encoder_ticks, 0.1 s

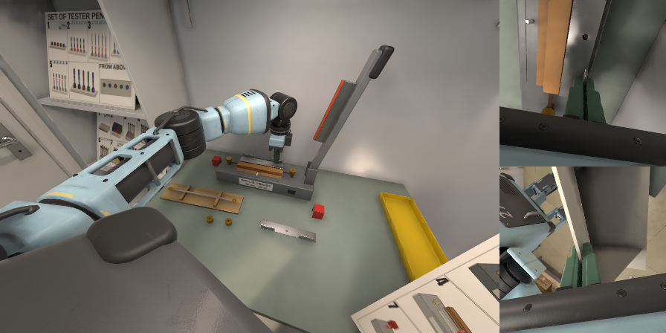R joints 154 65 -110 107 -40 107 -8, 353 -311 281, -41 28 -87, 72 -49 -50, 3. L joints 114 30 -87 55 88 -91 -45, 655 281 93, 1 -2 -100, 94 33 1, 2. Torso joints 425. Base. Head 37 39. Camera 173 51 485, 62 46 -63, 60 -80 0
3803,2791,791,3264,1593,3264,1957,3,3340,2384,1060,2677,3053,1018,1535,2,425,0,0,2048,2466,2492

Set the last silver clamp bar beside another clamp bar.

3805,2790,792,3262,1597,3267,1958,0,3354,2414,1056,2760,3063,1006,1589,0,424,0,0,2048,2465,2491
